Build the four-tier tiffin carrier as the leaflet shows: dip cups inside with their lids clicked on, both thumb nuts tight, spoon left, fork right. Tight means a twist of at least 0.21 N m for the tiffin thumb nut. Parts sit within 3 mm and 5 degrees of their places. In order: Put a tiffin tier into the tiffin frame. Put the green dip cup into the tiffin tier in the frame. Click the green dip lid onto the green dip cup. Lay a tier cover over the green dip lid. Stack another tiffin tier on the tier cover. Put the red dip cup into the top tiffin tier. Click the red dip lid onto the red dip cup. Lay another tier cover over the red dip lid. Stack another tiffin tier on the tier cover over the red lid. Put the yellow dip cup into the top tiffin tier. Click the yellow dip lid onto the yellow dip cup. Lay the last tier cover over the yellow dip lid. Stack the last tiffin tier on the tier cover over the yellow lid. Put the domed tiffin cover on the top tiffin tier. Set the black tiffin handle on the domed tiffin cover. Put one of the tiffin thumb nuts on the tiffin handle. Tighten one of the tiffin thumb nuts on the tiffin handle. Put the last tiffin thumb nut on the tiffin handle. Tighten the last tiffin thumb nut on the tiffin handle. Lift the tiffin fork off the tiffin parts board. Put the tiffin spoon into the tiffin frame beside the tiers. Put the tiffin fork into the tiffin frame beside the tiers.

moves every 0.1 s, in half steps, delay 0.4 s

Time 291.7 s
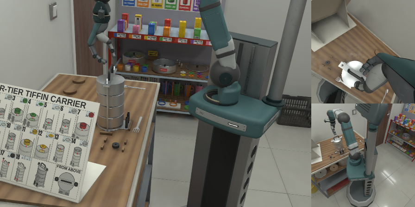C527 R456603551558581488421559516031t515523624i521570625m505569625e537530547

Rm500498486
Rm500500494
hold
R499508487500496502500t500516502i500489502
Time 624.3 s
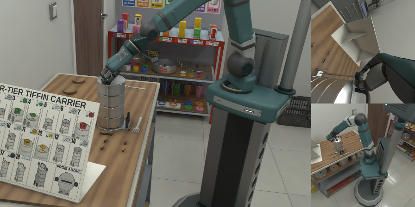C527 R458619533452582531444499417013t515527625i515566626m506543574e567527566

R496498501485520476500m500500497
R491494502470540459500t501521494i503480493m500500497
R489494504458556450500m500500497
R489494506453566453500m500500497
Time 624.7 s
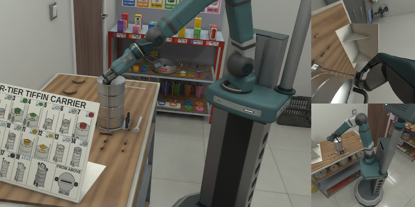C527 R458619533441574532451499413011t516528625i515564626m506543572e569527567

R490496508449576460500
R494498511445582470500t505521493m500500497
R495498513443582478500
R499500514444580486500t508521493m500500497
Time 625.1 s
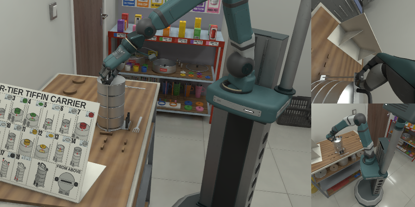C527 R458619533479595523423499436010t513529624i516564625m506543568e564528566

R501502513446574495500
R503502513449564501500t506515496i501486496
R504502509467540503500t501505499i500495499m500500501
Rt499499500i500501500
